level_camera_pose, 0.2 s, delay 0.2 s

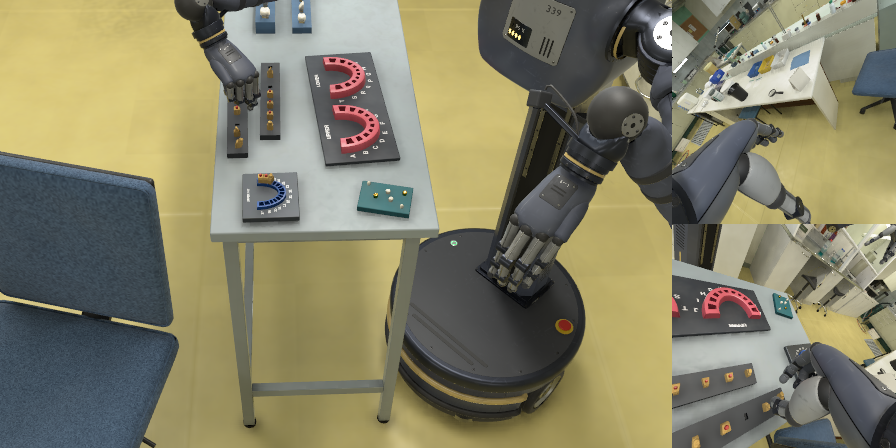R -158 1075 1279, 1 100 -1, 75 -2 -66, 11, tips 15 29 124, 15 66 125, 6 44 74, -10 40 66, -21 39 59. L 286 844 701, 0 100 0, 73 0 69, 96, tips 15 12 123, 21 -106 124, 4 -106 125, -13 -107 122, -28 -104 102. Base. Camera 1178, 2 75 66, 100 -3 0
R461769570501600499575498434011t500500500i500500500m500500500r500500500l500500500 L572711425500600500573500569096t500500500i500500500m500500500r500500500l500500500 B500500500

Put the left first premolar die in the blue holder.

R456772588501600500595499470011i500499500
